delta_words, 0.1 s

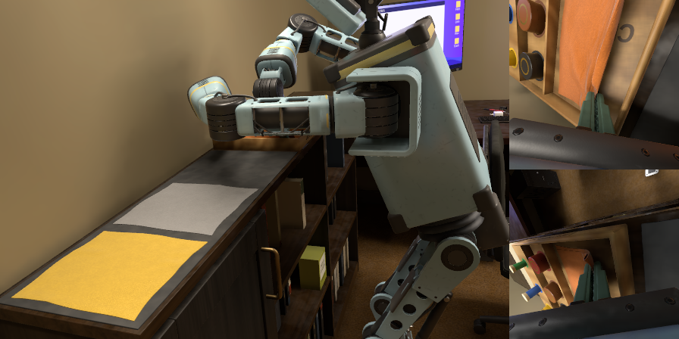R 60 400 1431, 21 82 53, -30 57 -76, 2. L -114 401 1498, 20 83 52, -31 56 -77, 2. Base. Camera 429, -3 33 94, 100 10 0

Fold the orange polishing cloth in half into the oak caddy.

R right 0 tipaway 0 close 2 L up 1 close 2
